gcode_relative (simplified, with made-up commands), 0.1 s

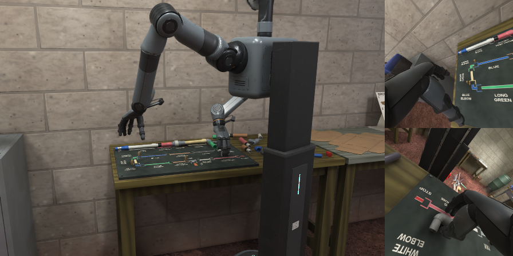R 287 -13 38, 0 0 -100, -86 51 0, 37, tips 17 19 124, 26 72 125, 6 73 125, -13 40 66. L 385 451 180, 0 1 -100, -99 -13 0, 96, tips 17 13 122, 29 -106 123, 6 -107 125, -18 -107 121. Base. Camera -882 1126 543, 76 -60 -23, -62 -78 0

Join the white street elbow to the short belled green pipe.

T1 G91 G1 X0.1 Y0.0 Z-1.1 A0.0 B0.0 C0.0 S27.9
T1 M100 (thumb) 0.0 1.1 0.0
T1 M100 (index) -0.2 -1.9 0.0
T1 M100 (middle) 0.0 -1.6 0.0
